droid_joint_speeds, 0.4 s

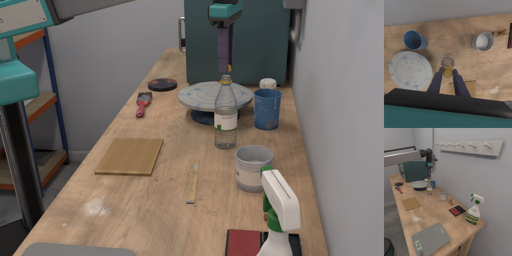R joints -43 103 336 0 -103 -168, 657 571 242, 0 0 -100, 52 -86 0, 31. Torso joints 672. Camera 1464 -141 572, -73 53 -43, 60 80 -3

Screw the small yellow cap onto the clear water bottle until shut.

[0.00, -0.03, -0.004, 0.00, 0.03, 0.00, 1.00, 0.000]
